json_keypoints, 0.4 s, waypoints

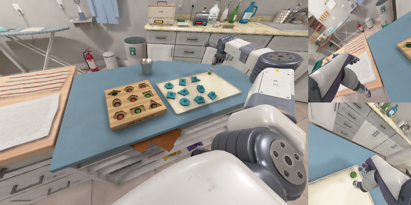R 495 -802 1000, -3 5 -100, 46 -89 -6, 22, tips 15 21 125, 15 73 125, 6 44 74, -10 40 66, -22 40 59. L 524 219 1253, 0 0 -100, -100 0 0, 96, tips 15 12 123, 21 -106 124, 4 -106 125, -13 -107 122, -28 -104 102. Base. Camera 118 -42 1391, 58 -37 -73, -53 -84 0
{"right": {"points": [498.2, -807.7, 1119.6, 485.1, -783.0, 1001.0, 504.5, -820.2, 998.6], "thumb": [14.8, 21.3, 124.9], "index": [14.8, 72.8, 125.4], "middle": [6.1, 43.7, 74.3], "ring": [-9.8, 40.4, 66.1], "little": [-21.8, 39.6, 59.0]}, "left": {"points": [523.7, 219.2, 1373.0, 465.6, 218.9, 1253.1, 581.6, 219.0, 1253.0], "thumb": [15.0, 12.0, 123.1], "index": [21.1, -105.6, 124.2], "middle": [4.0, -106.2, 125.3], "ring": [-12.6, -106.9, 121.5], "little": [-28.2, -104.4, 102.2]}, "base": [0.0, 0.0, 0.000]}

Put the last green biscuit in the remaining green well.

{"right": {"points": [498.5, -808.2, 1105.2, 489.0, -789.7, 985.2, 508.4, -826.9, 985.2], "thumb": [15.0, 21.8, 124.3], "index": [14.7, 72.4, 125.4], "middle": [6.0, 43.1, 74.4], "ring": [-10.1, 40.6, 66.0], "little": [-21.6, 39.6, 59.1]}, "left": {"points": [523.6, 218.6, 1373.1, 465.5, 218.4, 1253.2, 581.5, 218.5, 1253.1]}}
